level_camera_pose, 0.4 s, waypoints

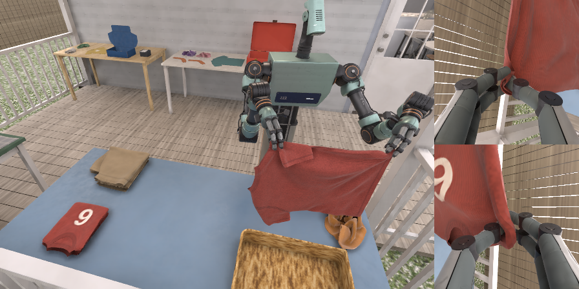R 211 479 646, 20 49 -85, -3 -86 -50, 0, tips 0 -6 146, 12 6 147, -12 5 147. L 597 481 622, -61 45 -65, 3 84 55, 0, tips 0 5 145, 12 -2 147, -12 -1 146. Base. Camera 1761, 1 59 81, 100 -1 0
R553620411520549415497414450000t500500500i500500500m500500500 L649620405439545435503584555000t500500500i500500500m500500500 B500500500

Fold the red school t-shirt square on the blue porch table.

R553620412520548415497413450000t500534475i500473484m500471483 L649620406439545435503584555000t500468478i500525484m500525485
